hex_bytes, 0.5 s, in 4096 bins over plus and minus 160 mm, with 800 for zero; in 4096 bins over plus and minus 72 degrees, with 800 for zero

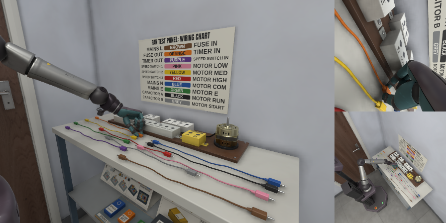R -129 287 712, 44 81 -39, 66 0 75, 2, tips 15 34 125, 16 58 127, 6 43 75, -10 40 66, -21 39 60. Base. Camera 302, 0 25 97, 100 0 0

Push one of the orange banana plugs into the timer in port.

7808006B3800800800FFF8098267E78047E47E18018017C98017FF7D480780D7D3800800800
